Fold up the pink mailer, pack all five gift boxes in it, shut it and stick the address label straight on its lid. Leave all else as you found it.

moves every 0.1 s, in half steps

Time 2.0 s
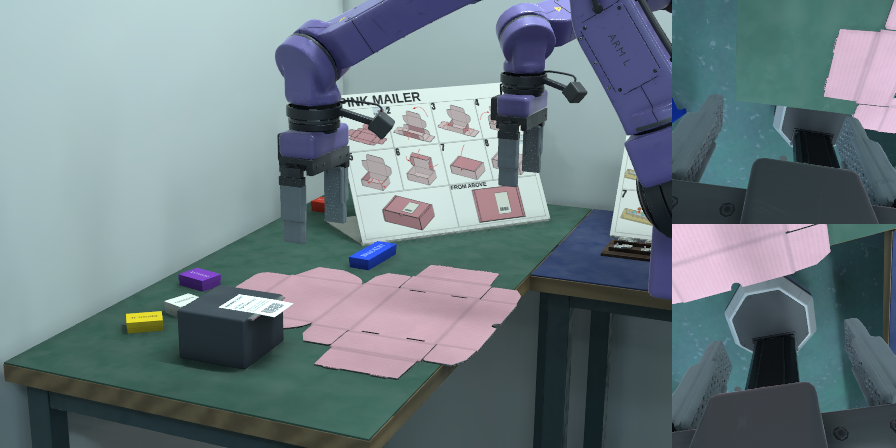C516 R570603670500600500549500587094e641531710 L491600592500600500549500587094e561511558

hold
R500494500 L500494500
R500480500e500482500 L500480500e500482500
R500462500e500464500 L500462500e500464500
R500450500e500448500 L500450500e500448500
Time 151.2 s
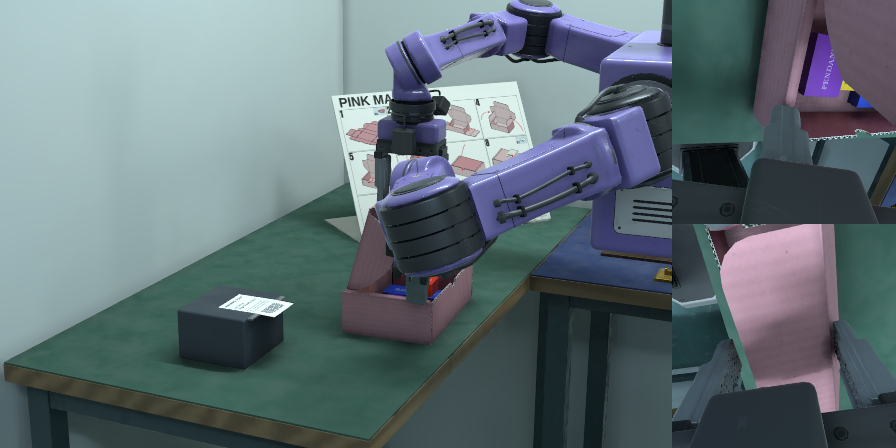C516 R529612662499600500408499539077e582551727 L527639636500589546535457583000e522580527

R567548471e508520512
R554552477500500500500e502522506
R530546488505500509500
R507536496510500522483
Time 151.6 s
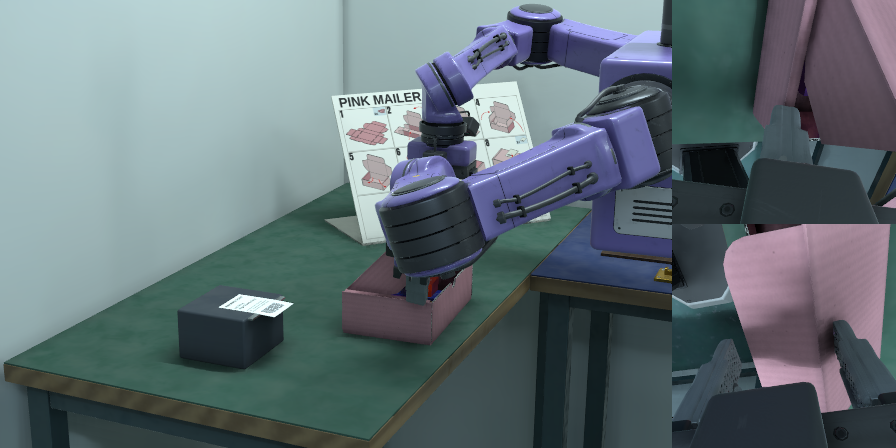C516 R538620658498600501408498539077e583554728 L527639636500589546535457583000e522580527

R489530505512500530500
R479530508512500530500 L500514500
R470532512508500523500
R464536514e496528501
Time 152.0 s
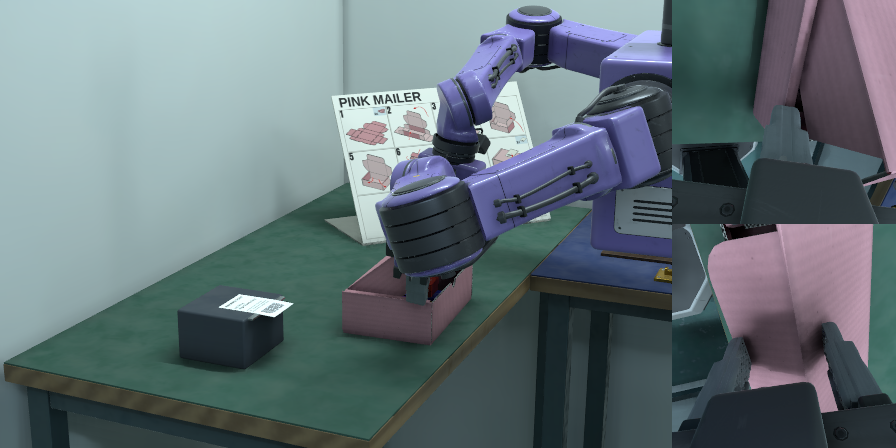C516 R536625659482598508410481539060e583555728 L527639636500589546535457583000e522580527

R465538516
R467540515
R478538510504500507500
R491536505505500511500
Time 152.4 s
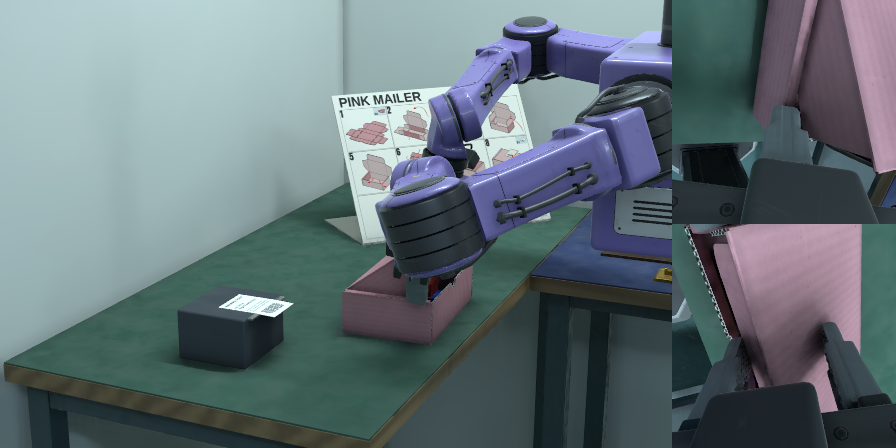C516 R531630661480598509410478538060e582560728 L527639636500589546535457583000e522580527

R507530496505500511500
R517526493502498506500
R520524490495498489500e501518502
R520522490488500472500e501520502
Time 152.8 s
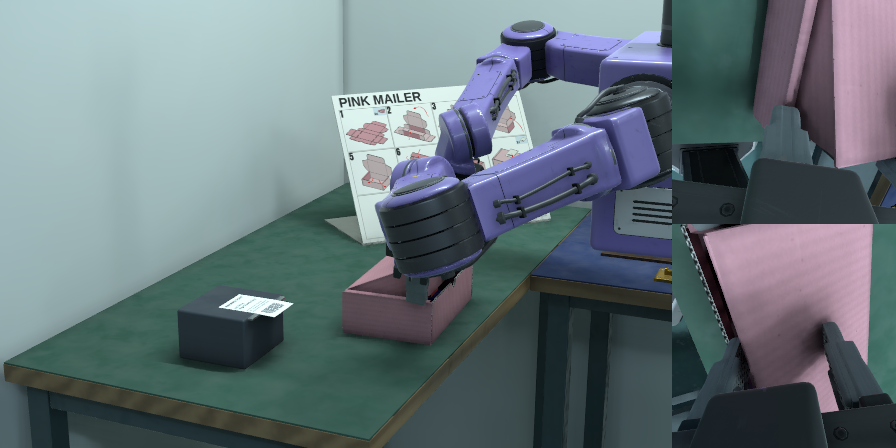C516 R533635660476596510411474537061e582562728 L527639636500589546535457583000e522580527

R517520493483500459500e498524501
R513520494482500455509
R511520495485500467500
R511520495491500482506
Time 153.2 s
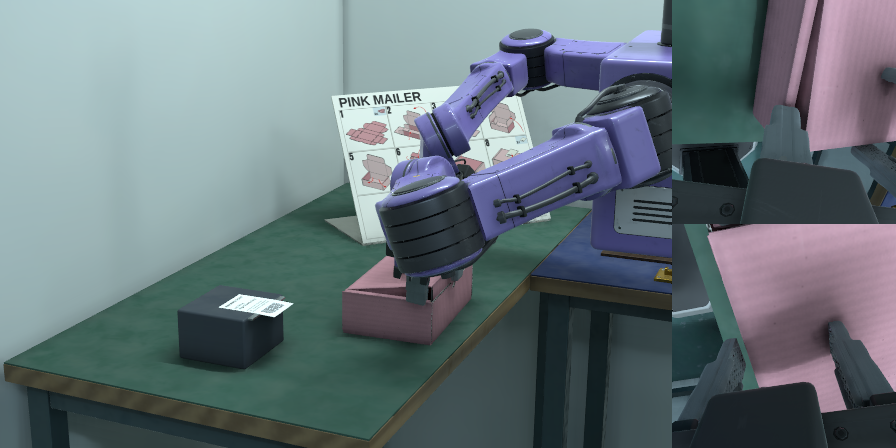C516 R535638659497600501408497539070e581565727 L527639636500589546535457583000e522580527

R509522495
R506522498
R504518499
hold
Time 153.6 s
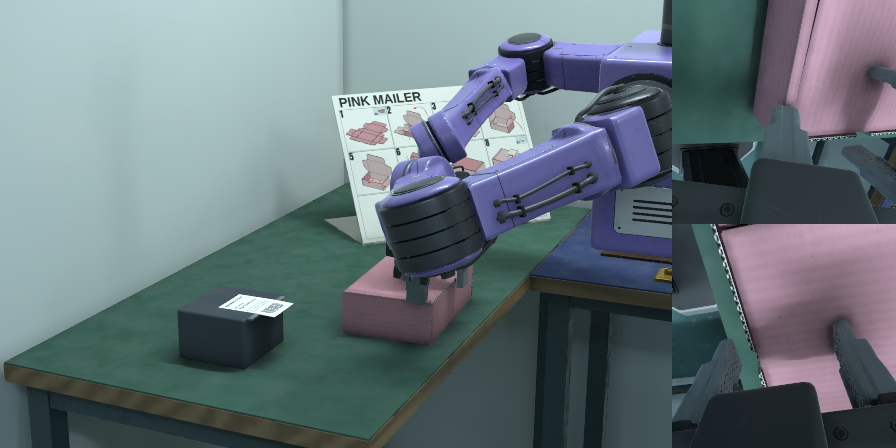C516 R536640658499600500408499539076e581566727 L527639636500589546535457583000e522580527

hold
hold
R505468509496506495500 L498470499494504502500
R510434520494512491500e523466523 L495434497490508503500e491482506
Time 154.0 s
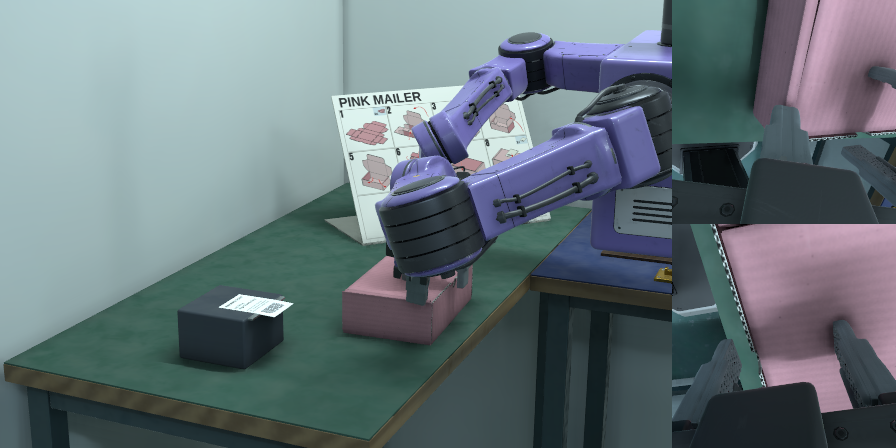C516 R537640659499600500408499539076e581566727 L527639635501589545535457583000e521580528

R517426539489524489500e543464538 L488416495483516505500e481456520
R527446553484534488500e559480548 L485430492473524507500
R532472564482540486500e571496555 L482458488467530507500
R532488570481542484500 L478476487463532508540
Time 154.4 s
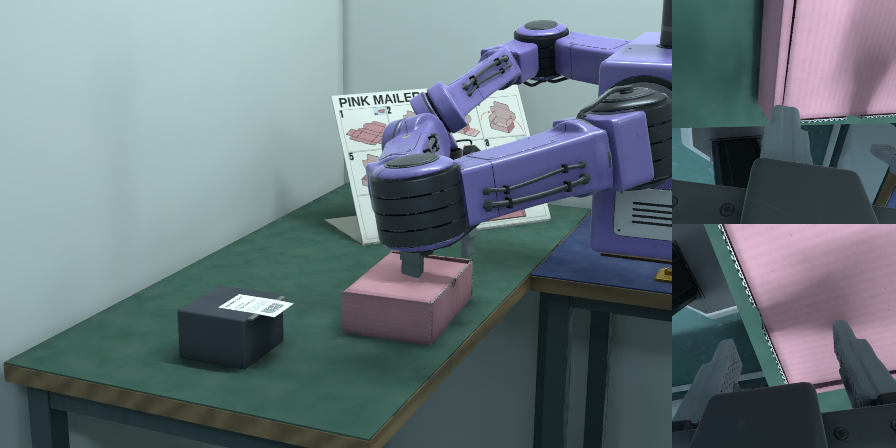C516 R540631666504600492416508553076e590562735 L525628634502594534546469583000e518574532

R530494571481542484500 L474486486463534510540
R530500571481544484500 L471490485466534511540
R531500568481544484500 L471490483469536515522
R531498568481544484500e582512536 L468490482472536518500
